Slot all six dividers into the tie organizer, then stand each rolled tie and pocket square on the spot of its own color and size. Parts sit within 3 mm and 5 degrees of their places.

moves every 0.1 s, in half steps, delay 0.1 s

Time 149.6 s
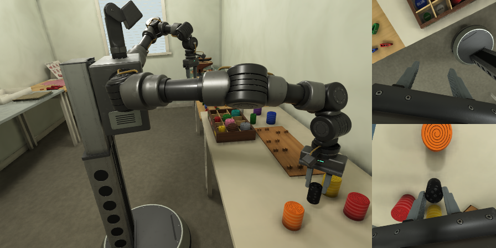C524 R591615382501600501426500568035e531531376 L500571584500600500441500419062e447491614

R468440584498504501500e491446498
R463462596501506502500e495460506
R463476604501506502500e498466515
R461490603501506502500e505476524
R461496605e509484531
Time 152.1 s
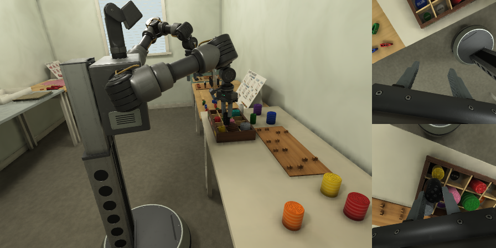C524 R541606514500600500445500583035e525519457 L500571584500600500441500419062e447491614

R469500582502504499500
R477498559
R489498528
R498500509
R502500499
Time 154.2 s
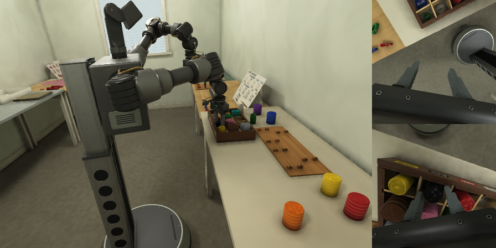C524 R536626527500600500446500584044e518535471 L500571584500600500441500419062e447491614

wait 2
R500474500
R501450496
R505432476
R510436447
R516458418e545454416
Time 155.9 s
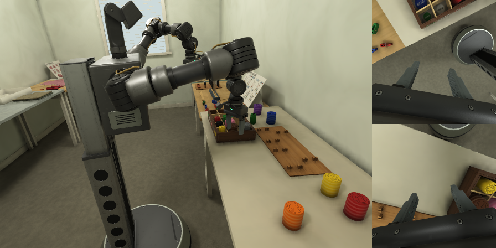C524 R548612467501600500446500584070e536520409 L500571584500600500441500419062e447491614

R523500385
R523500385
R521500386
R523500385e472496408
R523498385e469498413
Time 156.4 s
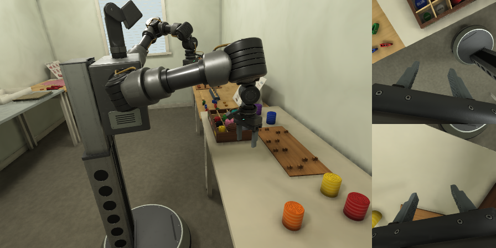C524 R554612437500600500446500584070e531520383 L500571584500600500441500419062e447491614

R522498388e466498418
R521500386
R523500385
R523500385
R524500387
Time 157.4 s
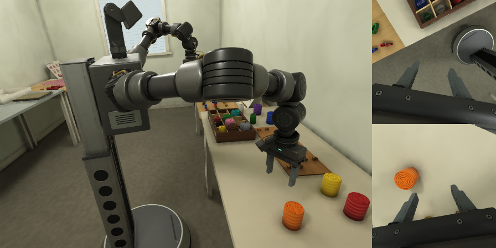C524 R566612378500600500446500584070e514522352 L500571584500600500441500419062e446491614

R513526428
R508538462
R505530488
hold
hold
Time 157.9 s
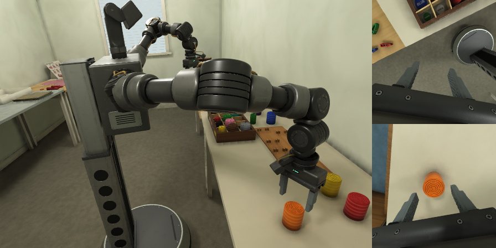C524 R569618365500600500446500584070e514526350 L500571584500600500441500419062e446491614

hold
hold
R500518500
R502534499e506530500
R502544499e506536500
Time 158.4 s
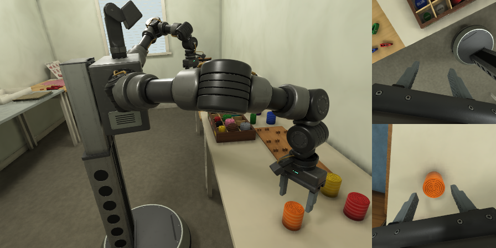C524 R569621365500600500446501584070e514529350 L500571584500600500441500419062e447491614

R500540500e504530499
R500528500
R500514500
hold
hold
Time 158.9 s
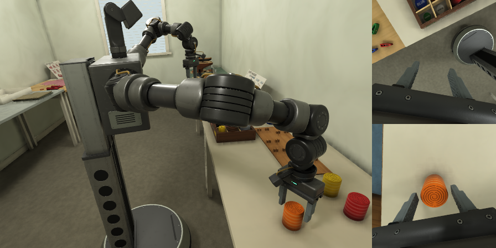C524 R569628365500600500446500584070e515533350 L500571584500600500441500419062e447491614

R500500500500500500479
hold
hold
hold
hold
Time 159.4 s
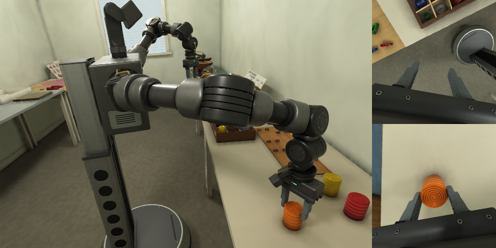C524 R569628365500600500446500584053e515533350 L500571584500600500441500419062e447491614

hold
R498474501
R497448505
R495422520
R491410540501500502500
R484418567
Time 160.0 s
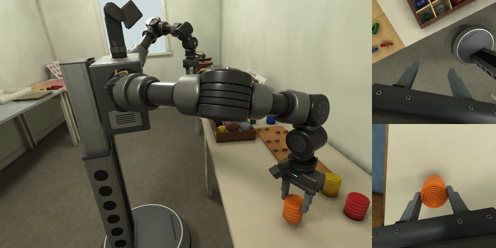C524 R569617368501600500446500584053e513527349 L500571584500600500441500419062e447491614

R480438589e508460521
R477460602e515458531
R477476607e521466538
R474488612e527478542
R474494613e530486547
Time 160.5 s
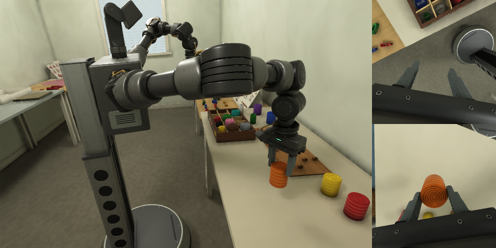C524 R563604392500600500446500584053e518518357 L500571584500600500441500419062e447491614

R474498613502498499500e534492553
R476500613e536492560
R476500611e536490569
R474500612e533478578
R474500612e531476585
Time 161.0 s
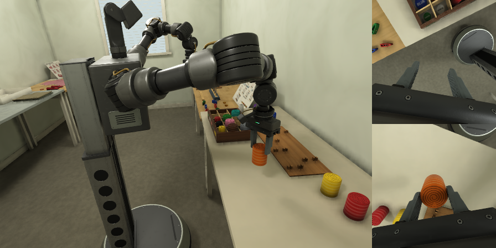C524 R557604421500600500446500584053e526514374 L500571584500600500441500419062e447491614

R474498612
R474500612
R476500611
R476500611500498500500
R474500613
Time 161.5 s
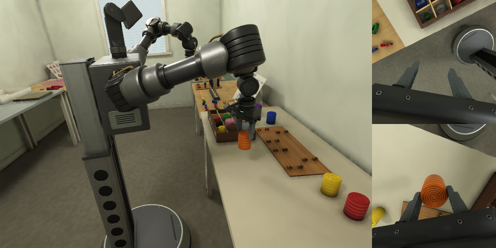C524 R550604449500600500446500584053e533513397 L500571584500600500441500419062e447491614

R474498613e509496604
R474498613e503496603
R476498611e498500602
R475500609e494506602
R475500609e488508603
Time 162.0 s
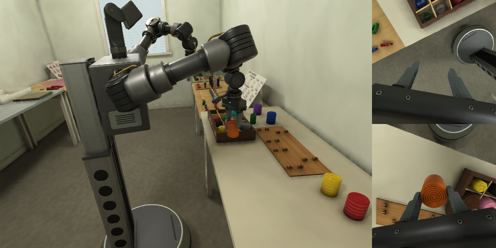C524 R543604479500600500445500584053e534513425 L500571584500600500441500419062e447491614

R474500612e480508606
R474498612e474508605
R474498612500498500500e466508606
R476500611e459512605
R477500607e454514601
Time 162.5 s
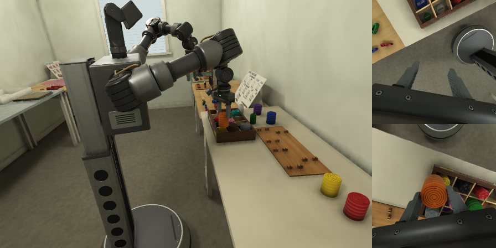C524 R537604507500600499445500583053e526515453 L500571584500600500441500419062e447491614

R481500587502500499500e457508581
R487500562e466506556
R492498531
hold
hold
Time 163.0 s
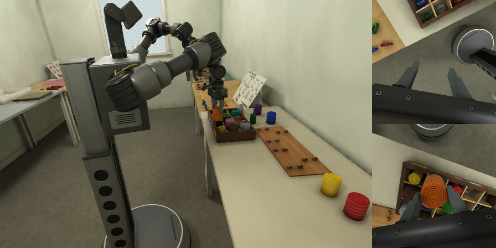C524 R533604524500600500445500583053e519517466 L500571584500600500441500419062e447491614

hold
R500500500
B504500504
B516500516
B531501531
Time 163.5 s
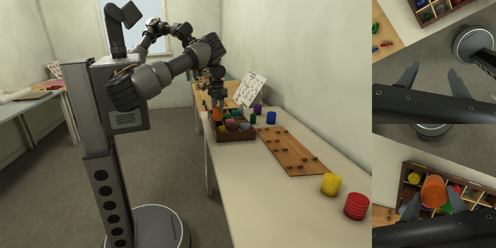C524 R533604525500600500444500583053e522517468 L500571585501600500442500419062e447491615

R507504504 L507504504 B544502544
L507506509 B552502551
R502504506 B554502551
B548502547
R495496497 B537501537
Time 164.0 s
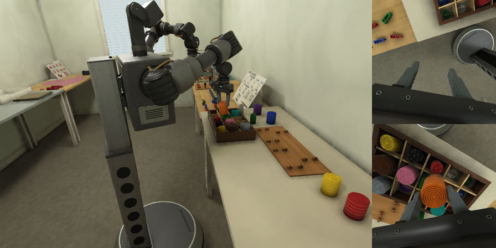C524 R547604554500600500430500572053e545517496 L504572607500600500457500410062e445491627

L494496493 B521501521
L496496493
hold
R498496492
L501498498
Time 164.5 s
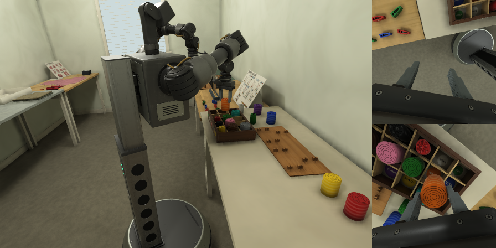C524 R549604562500600500427500568053e550517502 L503571612500600500462500408062e445491629

hold
hold
hold
hold
hold
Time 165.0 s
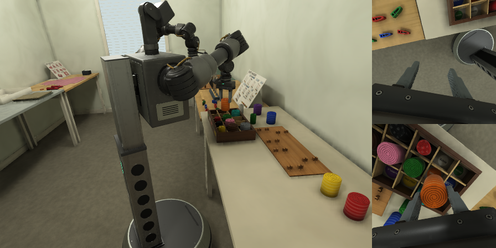C524 R550604562500600500427500568053e550517502 L504571613500600500462500408062e445491629

L500500500
R501502502
R498520501
R496544501
R498570501
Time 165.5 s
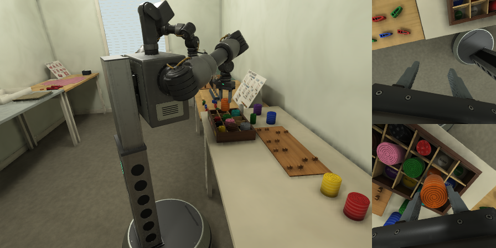C524 R550607562500600500427500568053e550520503 L504571612500600500462500408062e445491629

R500584500
R502576499
R500556500
R500532500
R500514500500500500510
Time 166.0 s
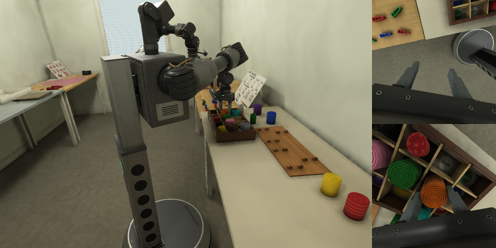C524 R550624562500600500427500568053e550532505 L504571613500600500462500408062e445491629

R499504498
hold
hold
hold
hold
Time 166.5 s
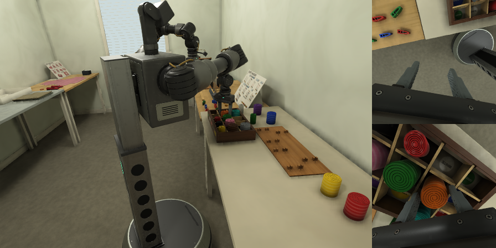C524 R549625562500600500427500568063e550532505 L504571612500600500462500408062e445491629

R500474500
R501450498
R510434478
R518438453
R532460422
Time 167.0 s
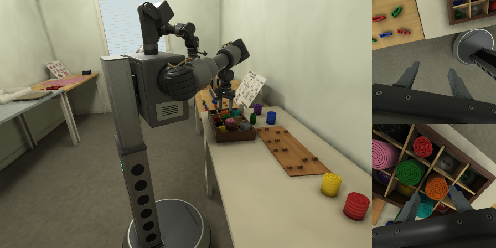C524 R551614558500600500427500568063e554523500 L504571613500600500462500408062e445491629

R540486399500500500507
R543498390
R543500390e561484401
R543500390e554486399
R543500390e546488399
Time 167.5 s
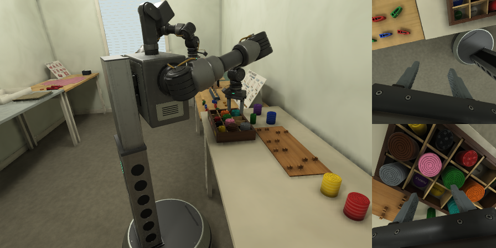C524 R562612531500600501427500568070e571519475 L504571612500600500462500408062e445491629

R545500387
R543500390
R543500390
R544500392
R543500390
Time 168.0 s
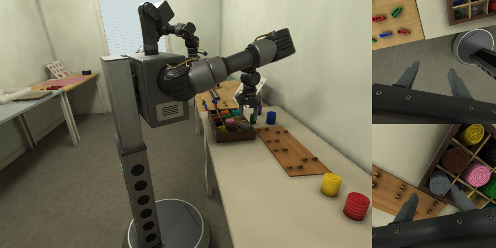C524 R574612502500600500427500568070e580518447 L504571612500600500462500408062e445491629

R543500390e507492394
R543500390
R543500390
R542500392
R543500390
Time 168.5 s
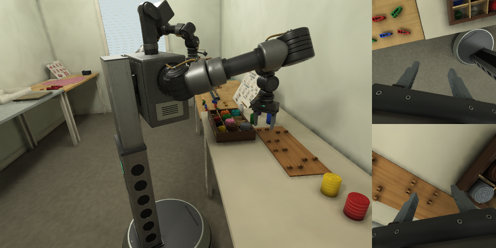C524 R585612474500600500427500568070e580517419 L504571612500600500462500408062e445491629

R544498392
R545498389e474504408
R544500392e470500417
R542500392
R542500392
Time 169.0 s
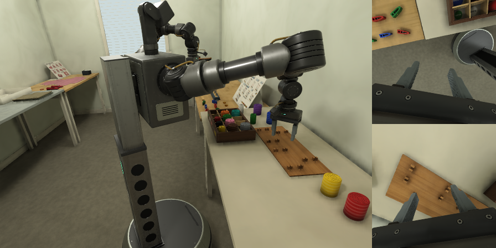C524 R597612446500600500427500568070e573519395 L504571612500600500462500408062e445491629

R543500390
R543500390
R544500392
R544500392 L500500500
R544500392e478506467
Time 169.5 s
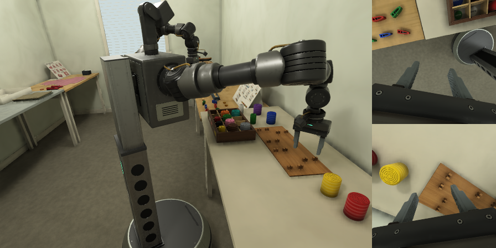C524 R608612417500600500427499568070e565523379 L504571612500600500462500408062e445491629

R544500392e482504474
R542506399
R528526432
R513542467e503530497
R504532493
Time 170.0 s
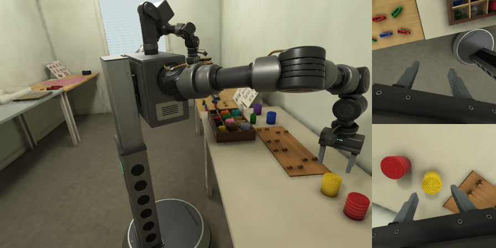C524 R616617397500600500427500568070e563527375 L504571612500600500462500408062e445491629

hold
hold
R498498501
hold
R500510500
